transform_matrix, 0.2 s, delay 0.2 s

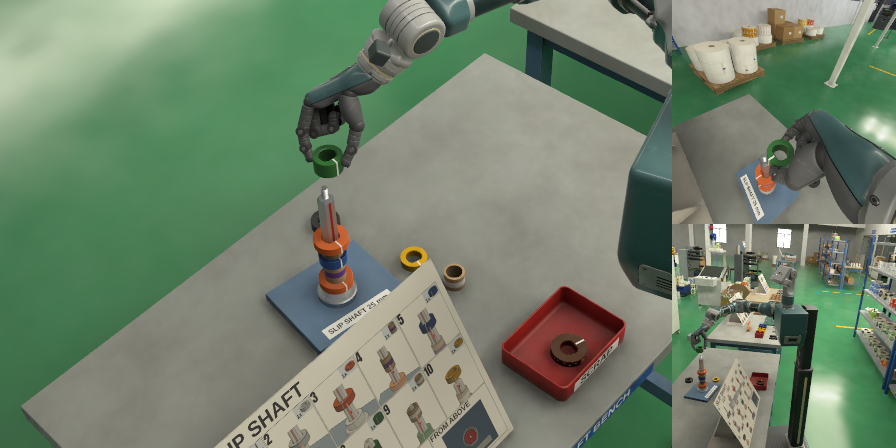R 565 4 291, -12 49 -87, 97 22 -1, 24, tips 16 20 124, 16 73 125, 6 45 63, -10 43 56, -22 42 51. Base. Camera -86 976 1396, 38 -57 -73, -87 -48 -8
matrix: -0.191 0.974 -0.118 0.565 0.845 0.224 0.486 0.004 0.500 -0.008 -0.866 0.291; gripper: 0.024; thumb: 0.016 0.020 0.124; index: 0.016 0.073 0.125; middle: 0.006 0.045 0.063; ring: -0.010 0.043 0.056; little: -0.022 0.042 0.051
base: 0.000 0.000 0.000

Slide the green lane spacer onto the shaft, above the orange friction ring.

matrix: -0.176 0.978 -0.112 0.559 0.847 0.208 0.488 0.032 0.501 -0.009 -0.865 0.262; gripper: 0.008; thumb: 0.017 0.038 0.120; index: 0.017 0.056 0.122; ring: -0.010 0.043 0.055; little: -0.021 0.041 0.052
